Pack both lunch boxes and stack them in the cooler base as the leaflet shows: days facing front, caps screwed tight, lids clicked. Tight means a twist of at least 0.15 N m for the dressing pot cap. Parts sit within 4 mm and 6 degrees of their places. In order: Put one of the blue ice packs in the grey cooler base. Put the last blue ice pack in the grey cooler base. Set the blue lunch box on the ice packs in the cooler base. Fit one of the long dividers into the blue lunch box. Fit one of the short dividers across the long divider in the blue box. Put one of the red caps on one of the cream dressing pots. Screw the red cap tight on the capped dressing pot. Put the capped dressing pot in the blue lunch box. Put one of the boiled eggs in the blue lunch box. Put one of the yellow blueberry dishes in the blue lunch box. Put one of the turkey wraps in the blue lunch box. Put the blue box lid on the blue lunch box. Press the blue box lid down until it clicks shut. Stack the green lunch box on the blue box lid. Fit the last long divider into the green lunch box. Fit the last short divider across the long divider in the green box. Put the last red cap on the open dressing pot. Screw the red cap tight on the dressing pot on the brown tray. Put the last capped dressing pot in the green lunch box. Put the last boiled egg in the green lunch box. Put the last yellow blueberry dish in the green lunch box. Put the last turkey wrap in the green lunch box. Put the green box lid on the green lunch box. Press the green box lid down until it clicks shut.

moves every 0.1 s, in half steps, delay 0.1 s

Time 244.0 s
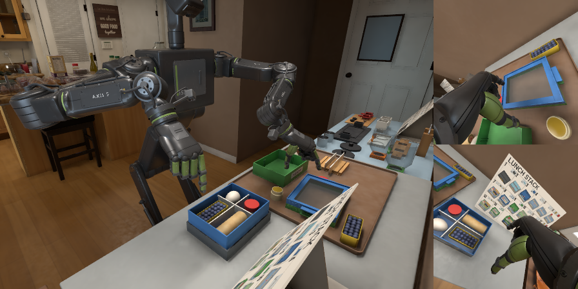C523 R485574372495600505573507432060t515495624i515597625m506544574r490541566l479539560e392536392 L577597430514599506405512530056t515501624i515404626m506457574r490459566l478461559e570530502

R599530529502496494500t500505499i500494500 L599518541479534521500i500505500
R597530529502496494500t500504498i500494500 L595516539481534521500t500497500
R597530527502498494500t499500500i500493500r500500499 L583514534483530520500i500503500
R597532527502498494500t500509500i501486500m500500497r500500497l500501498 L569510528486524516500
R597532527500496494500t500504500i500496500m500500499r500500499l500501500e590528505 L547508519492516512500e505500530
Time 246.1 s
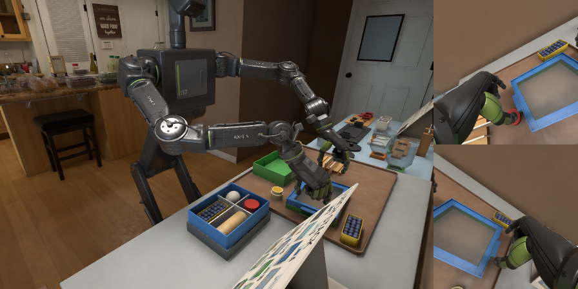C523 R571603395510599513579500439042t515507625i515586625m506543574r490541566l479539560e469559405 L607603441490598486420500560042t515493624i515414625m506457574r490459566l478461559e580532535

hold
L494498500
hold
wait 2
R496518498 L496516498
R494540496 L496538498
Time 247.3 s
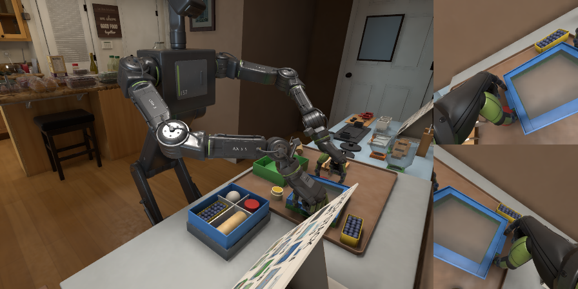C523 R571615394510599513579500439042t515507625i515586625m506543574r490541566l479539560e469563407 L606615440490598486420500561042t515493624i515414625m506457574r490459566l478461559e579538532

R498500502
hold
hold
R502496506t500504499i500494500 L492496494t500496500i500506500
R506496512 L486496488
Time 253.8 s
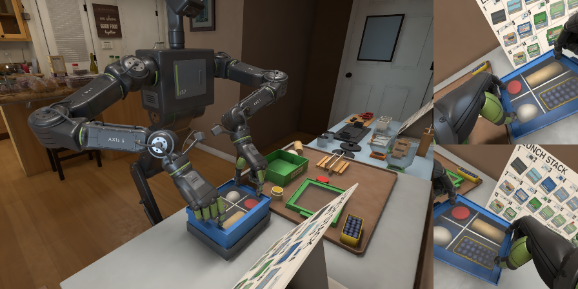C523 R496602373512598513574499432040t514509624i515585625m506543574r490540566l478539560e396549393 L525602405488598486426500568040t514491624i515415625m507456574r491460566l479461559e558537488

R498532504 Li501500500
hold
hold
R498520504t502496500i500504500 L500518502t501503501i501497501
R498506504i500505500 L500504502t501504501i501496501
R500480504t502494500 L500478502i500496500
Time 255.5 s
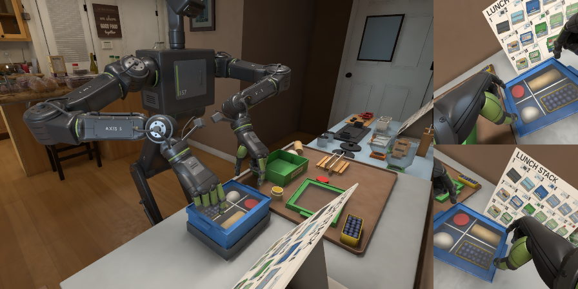C523 R496593373512598513574500432046t515505624i515588625m506543574r490540566l478539560e395545393 L525592405488598487426500568045t515494625i515412626m507456574r491460566l479461559e559531489

hold
R502498504
hold
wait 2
Rt500497501i502504501m500500508
Rt500491501i505511501m499510530
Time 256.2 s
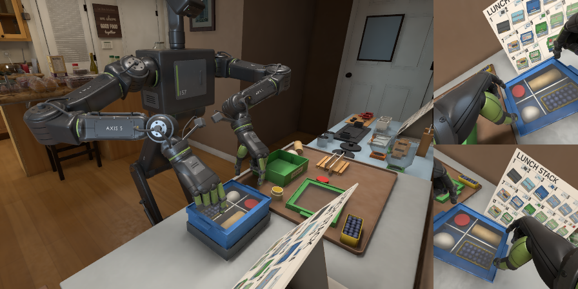C523 R496593373512598513574500432046t515505624i515588625m506543575r490540566l478539560e396546392 L526592406488598487426500568045t515494625i515412626m507456574r491460566l479461559e560531489

Rt500486499i506512500m499537546
Rt500487498i506512498m500559539
Ri504508498m501545520
Rm501526503
Ri501501500m501511500
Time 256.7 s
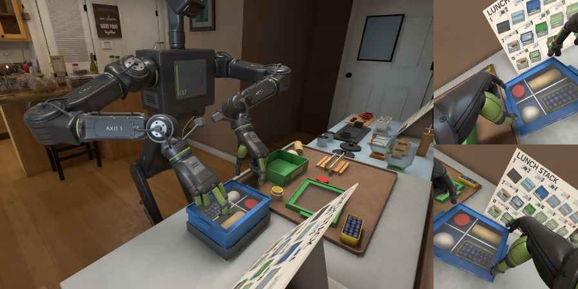C523 R496593373512598513574500432096t515489623i523606624m506598626r490540566l478539560e396546392 L526592406488598487426500568045t515494625i515412626m507456574r491460566l479461559e560531489

hold
Rm500504500 B500500501
B501501507
B502502516
B504503525
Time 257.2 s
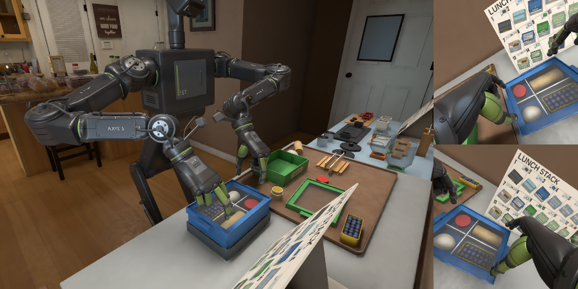C523 R498593374512598513575500433096t515488623i523606624m506606626r490540566l478539560e397546392 L527592407488598487425500567045t515494625i515412626m507456574r491460566l479461559e560531490

B505504534
B506505543
B507507551
B508508557
B509508563
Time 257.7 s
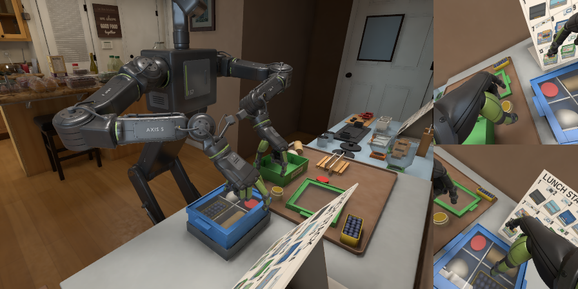C523 R523593382510598515584500446096t515488623i523606624m506607626r490540566l478539560e418546385 L547592419490598485416500554045t515494625i515412626m507456574r491460566l479461559e566531505

B510508569
B510509573
B510510577
B511510579
B511511580
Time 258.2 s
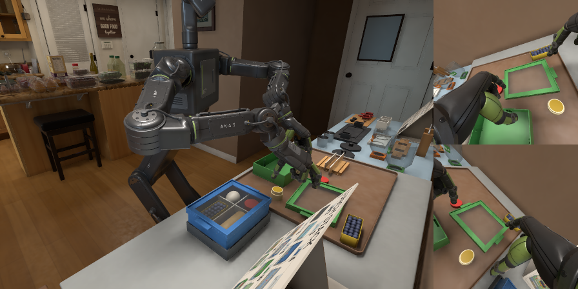C523 R563593405505598517596500471096t515488623i523606624m506607626r490540566l478539560e459546379 L576592448494598483404500529045t515494625i515412626m507456574r491460566l479461559e570531534

B511511580
B511510579
B511509577
B510509573
B509509569
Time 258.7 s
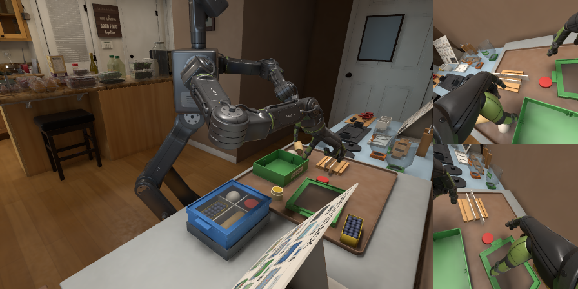C523 R597593443500598518600500501096t515488623i523606624m506607626r490540566l478539560e507546387 L597592487500598482400500499045t515494625i515412626m507456574r491460566l479461559e566531568

B509509564
B508508558
B507506551
B506505543
B505504535
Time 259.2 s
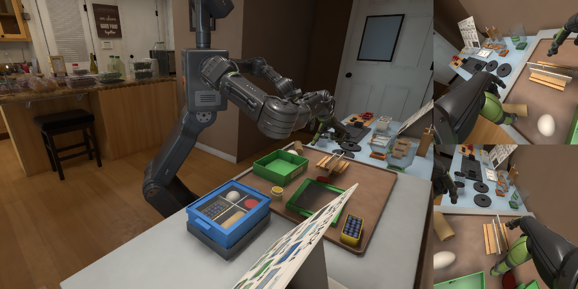C523 R615593476496598517597500523096t515488623i523606624m506607626r490540566l478539560e540546402 L604592519504598482403500477045t515494625i515412626m507456574r491460566l479461559e555531592

B504503526
B503502517
hold
hold
hold
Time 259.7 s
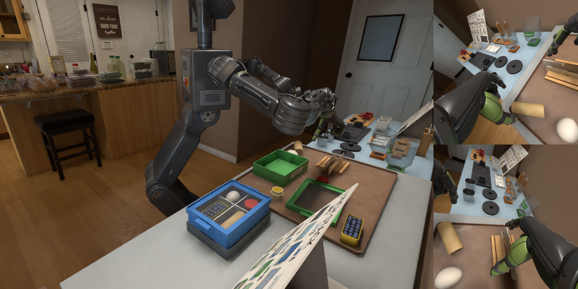C523 R619593487495598517595500530096t515488623i523606624m506607626r490540566l478539560e552546410 L605592529505598483405500470045t515494625i515412626m507456574r491460566l479461559e550531600

hold
hold
hold
hold
hold
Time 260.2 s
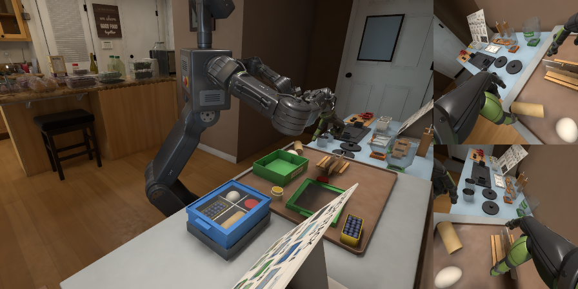C523 R619593487495598517595500530096t515488623i523606624m506607626r490540566l478539560e552546410 L605592529505598483405500470045t515494625i515412626m507456574r491460566l479461559e550531600

hold
R490498496500488498500t500509501i500491501m500490499 L489494524
R480500489500474496500t500511501i500489501m500488499 L479488547502500502500
R472502483498462494500t500514501i500487501m500489500 L470482571
R467504479498454494500t500512500i500489500m500487500 L466480585504500502500e468476575
R467504475500452494500t500513500i500489500m500487500 L463480595504500504500e460476579
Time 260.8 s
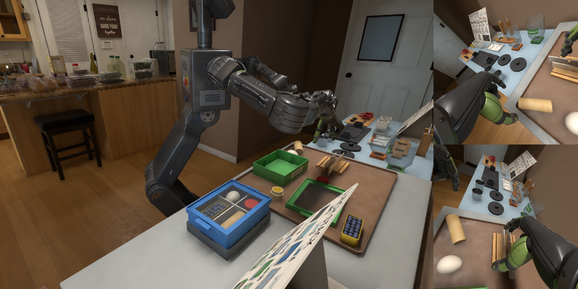C523 R615593485494599515589498546080t515499624i523594626m506595625r490540566l478539560e548543406 L602590538504599484405499470045t515494625i515412626m507456574r491460566l479461559e547530609

R467504473500450494500t500513500i500490500m500488500 L461480595504502504500e454478577
R467506473500448492500t500512500i500489500m500488500 L461480595504502504500e448482577
R465506475502448492500t500510500i500489500m500488500 L463480595504500504500e440480574
R465504475502448494500t500509500i500488500m500488500 L463480593504500502500e436480568
R465504475502446494500t500509500i500487500m500488500 L461480595504500502500e430480564
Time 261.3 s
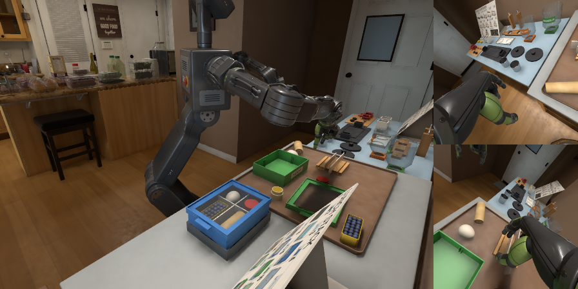C523 R606596477494599513557493582043t515518624i523576626m506575625r490540566l478539560e542536401 L591585564501599487404498471045t515494625i515412626m507456574r491460566l479461559e533524631

R465504475504446492500t500510500i500494500m500495500 L461480595504500504500
R465504475504446494500t500503500i500494500m500495500 L463480595504502504500
R465506475504446494500t500504500m500497500 L461482595504502504500
R465504475506448494500t500502499i500497499m500498499 L461478595504500504500
R465506473506448496500t501511497i499494498m500495498r500500498l501500498 L463478595504500504500
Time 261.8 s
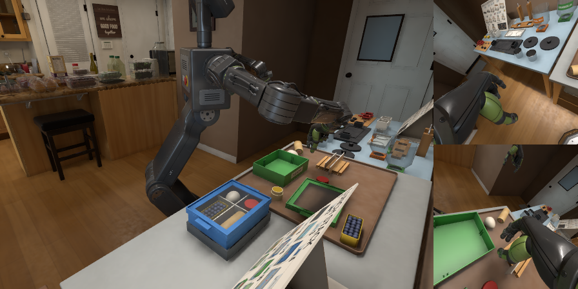C523 R597597470494599513510488599021t515528625i523564626m506564625r490540566l478539560e540535400 L581580590499600491404496471045t515494625i515412626m507456574r491460566l479461559e511520647

R467506473504448496500t500503499i500498499m500499500r500500499l501500500 L463480595504500502500
R467506475506446496500t500507498i500496499m500496499r500500498l500500499 L463480595504500502500
R465504475506446498500t501510497i500495498m500495498r500500497l500500497 L461480595504500504500
R467506475506450498500t501510497i499495499l501500497 L461480595504500504500
R469506475504452498500t499493503i501505502m500504502r500500502l500500502 L463480593504500502500
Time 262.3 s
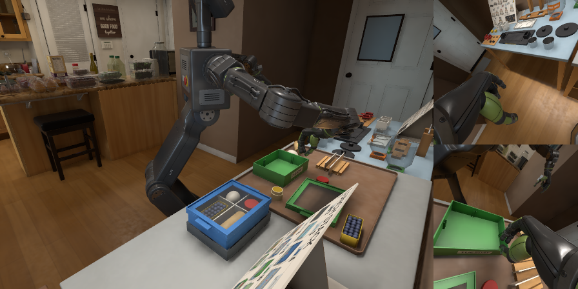C523 R588599463490598515461482590004t516538622i523557624m506558623r490540564l479539558e542538402 L571575616496600494404494471045t515494625i515412626m507456574r491460566l479461559e486520655

R473504477504458500500r500500502l500500502 L468482579504502502500
R479504481504466500500r500500502 L474486563504502502500
R484502488502476500500r500500501l500500501 L483490544
R490500494500486500500t500499500 L489492526502500502500
R496500496500494500500 L494494512
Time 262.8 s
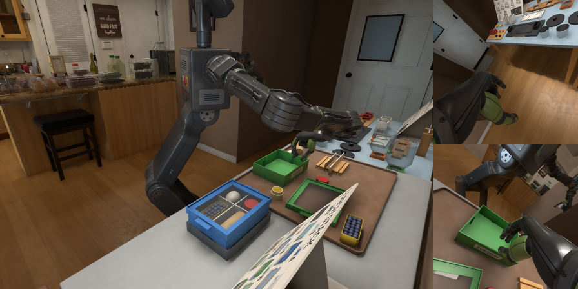C523 R581601457486598515432479570015t515532625i524562626m506562625r490540565l479539559e544542404 L563571635494600497404493472045t515494625i515412626m507456574r491460566l479461559e470522656

hold
R498498500
hold
hold
hold
R500498498 L498500498
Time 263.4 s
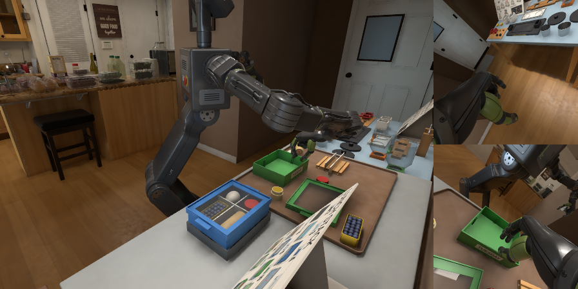C523 R581601457485598515430479568016t515532624i524562626m506562625r490540566l479539559e544542404 L562571637493600498404493472045t515494625i515412626m507456574r491460566l479461559e469522656

R500500496 L500500496
hold
L498498500
hold
hold
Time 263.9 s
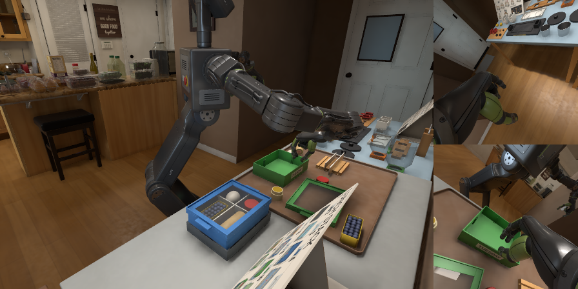C523 R581601456485598515430479569016t515532624i524562626m506562625r490540566l479539559e544542404 L562571637493600498404493472045t515494625i515412626m507456574r491460566l479461559e470522656

R496516498
R494538496
R494548498500502500500
R496546498
R498532500
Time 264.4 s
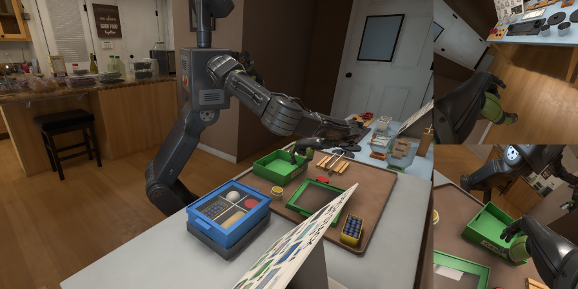C523 R581609456485598515431479569016t515532624i524562626m506562625r490540566l479539559e544544405 L562571637493600498404493472045t515494625i515412626m507456574r491460566l479461559e470522656

R498518500
R498508500
hold
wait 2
Rt500505500i500494500m500495500
hold
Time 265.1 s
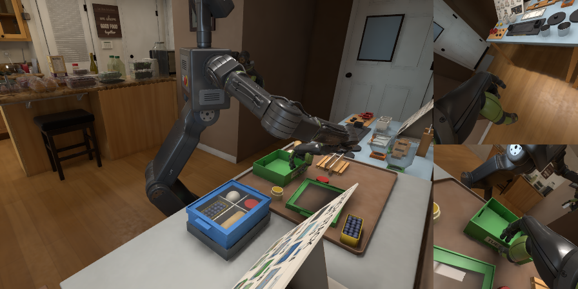C523 R581613456485598515431479569015t515532624i524562626m506562625r490540566l479539559e545547406 L562571637493600498404493472045t515494625i515412626m507456574r491460566l479461559e470522656

Rt500505500i500493500m500495500
Rt500505500i500493500m500495500
Rt500500499m500495500
Rt500499500i499496499m500495500
Rt500506498i498495498m500498499
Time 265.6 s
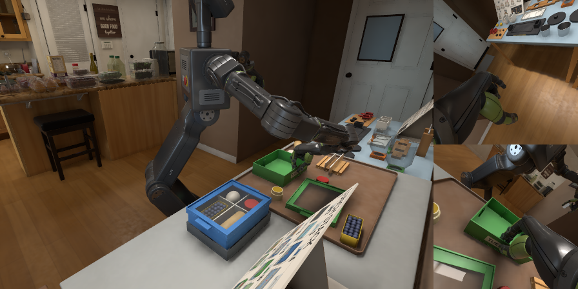C523 R581613456485598515431479569002t515537624i525553626m506554626r490540566l479539559e545547406 L562571637493600498404493472045t515494625i515412626m507456574r491460566l479461559e470522656

Rt502517495i498493497m500495497r500501498l500500498
R498494500t503525490i497490496m499492495r500500497l501500497
R498488500502500502500t503525489i497488495m499491494
R500478498508500506500t503524490i497487495m499490494r500500497l501501497
R502468496514500512500r500500497
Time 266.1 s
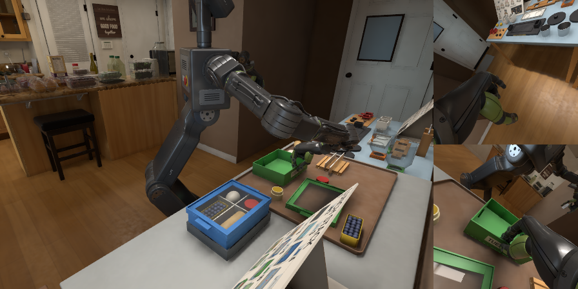C523 R581612456484597516431477569000t515540624i524552626m506553625r490540563l479539557e544547406 L562571637493600498404493472045t515494625i515412626m507456574r491460566l479461559e470522656

R502456496518500517500l500500498
R502448496519500521500t502522490i495487494r500500497l500500498
R502450498519498521500
R500460498516498516500t504522491m499487493r500501497l500501498e514500506
R500472498510500510500 Le500496498
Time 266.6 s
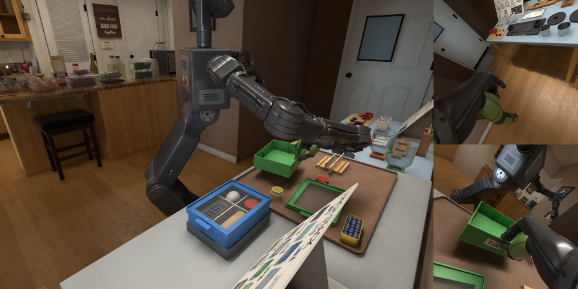C523 R581600456469590532436456563000t514540624i524551626m506554626r491540559l479540553e547548407 L562571637493600498404493472045t515494625i515412626m507456574r491460566l479461559e470522656

hold
Rm499487492r499501499l500501499
hold
hold
R499484520502512502500t505522491r500501499
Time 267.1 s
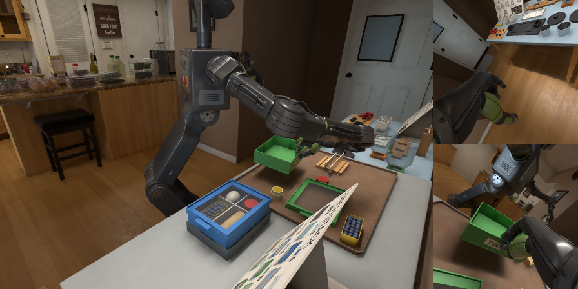C523 R581598455466588534438452562000t514540624i524551626m504554625r490542557l478541551e548547408 L562571637493600498404493472045t515494625i515412626m507456574r491460566l479461559e470521656

R503468542502524502500
R506456564500536500500
R508452580500548500500
R509456590500554500500
R511464596500558500500
